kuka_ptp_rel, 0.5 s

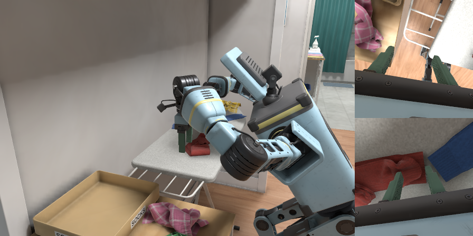R joints 142 38 -90 116 -73 91 -87, 444 -131 924, 1 4 -100, -25 -97 -4, 46. L joints 163 67 -93 107 115 -115 46, 422 371 1052, 1 -1 -100, 1 -100 1, 78. Torso joints 285. Base. Camera 162 1256 1466, 29 -90 -33, -95 -31 -1

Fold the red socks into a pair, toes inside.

R: PTP_REL {A1 -0.62, A2 -1.07, A3 -0.20, A4 -0.14, A5 -0.55, A6 -1.01, A7 0.84}
L: PTP_REL {A1 3.93, A2 1.19, A3 -4.40, A4 -0.63, A5 0.16, A6 0.20, A7 -2.48}
L: GRIP(80.7)
